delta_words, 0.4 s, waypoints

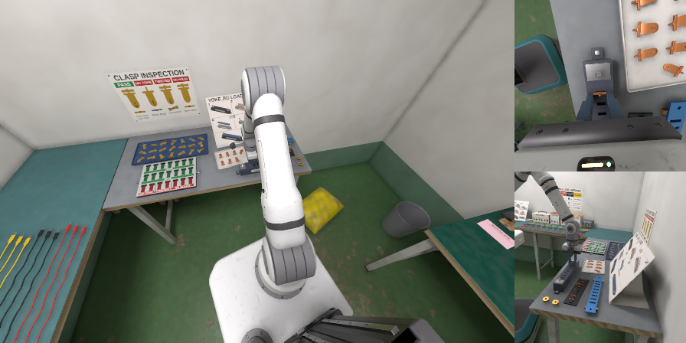R -34 708 637, 0 100 0, -23 0 97, 24. Camera 766, 0 77 64, 100 0 0

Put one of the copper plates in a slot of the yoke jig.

R down 2 near 1 tipaway 0 open 11
